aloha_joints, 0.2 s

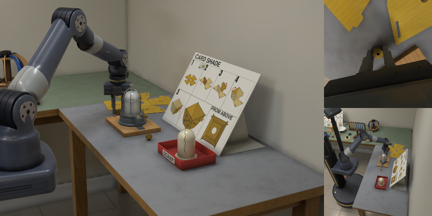R joints -41 56 59 0 65 -28, 497 375 20, -1 -1 -100, 93 -37 0, 25. Torso joints 395. Camera -25 -1437 632, 35 89 -30, 93 -37 0
[-0.708, 0.983, 1.035, 0.000, 1.130, -0.489, 0.22, 0.395]

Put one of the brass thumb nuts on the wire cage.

[-0.708, 0.984, 1.033, -0.001, 1.132, -0.489, 0.17, 0.395]
